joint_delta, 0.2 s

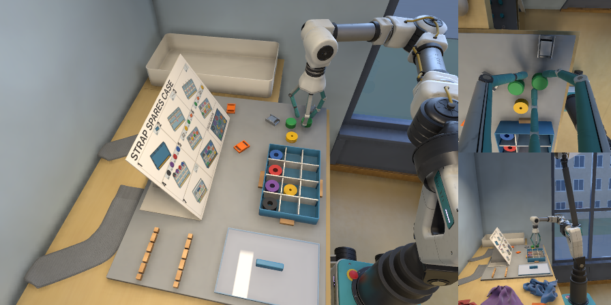R joints 97 101 -79 121 -86 96 50, 360 -436 39, 0 0 -100, -87 50 0, 39, tips 0 -24 199, 24 13 199, -24 13 199. Torso joints 202. Base. Camera 464 353 816, 14 -60 -79, -98 -18 -3

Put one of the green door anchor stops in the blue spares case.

R500500499500499499500480t500504499i491496498m509496498 B500500500
